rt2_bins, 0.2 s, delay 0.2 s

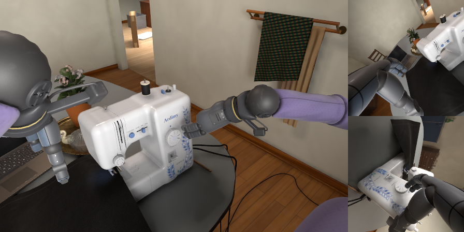R 617 -249 236, 80 -33 -50, 26 94 -21, 83, tips 17 -11 104, 26 92 107, 7 92 107. L 559 145 384, 0 0 -100, -100 0 0, 83, tips 17 11 104, 26 -92 107, 7 -92 107. Camera 204 178 643, 66 -52 -54, -64 -77 -3

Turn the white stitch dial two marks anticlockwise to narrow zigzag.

0 127 139 119 110 109 152 0 128 128 128 128 128 128 128 128 128 128 128 128 128 128 128 0 128 128 128 128 128 128 128 128 128
